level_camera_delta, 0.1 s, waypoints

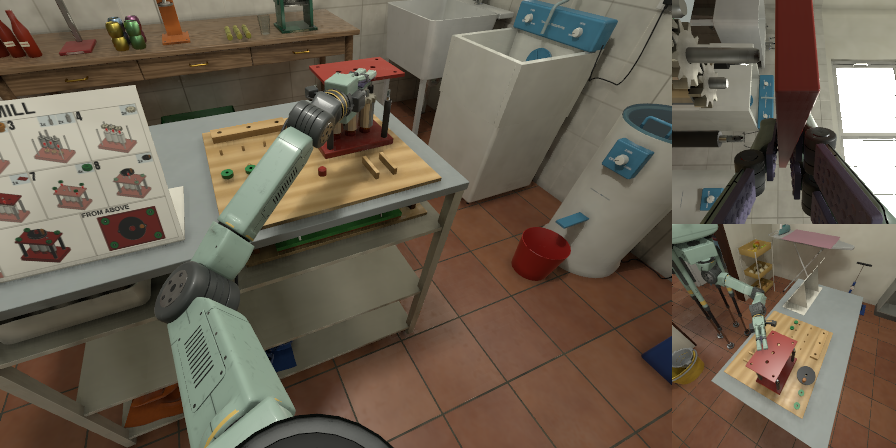R 68 284 773, 47 -1 88, -1 -100 -1, 8. Base. Head -10 45. Camera 492, 0 70 71, 100 0 0

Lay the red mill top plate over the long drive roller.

R493505511501499500492 B500500499 E501500
